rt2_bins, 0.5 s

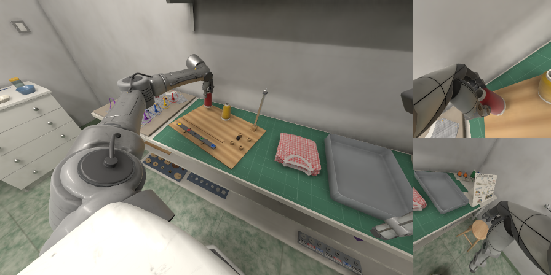R 350 -161 322, 0 0 -100, 54 -84 0, 104, tips 9 -10 133, 25 112 135, 7 113 135, -11 113 131. L 783 570 125, 0 0 -100, -98 -19 0, 38, tips 14 -23 134, 26 -77 135, 7 -76 136, -11 -45 62. Base. Camera 120 53 552, 56 45 -70, 62 -78 0

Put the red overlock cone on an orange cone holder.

0 128 128 128 128 128 128 0 128 128 128 128 128 128 128 128 128 128 128 128 76 55 162 129 128 119 198 128 128 128 128 128 128 128 128 128 127 127 127 128 128 128
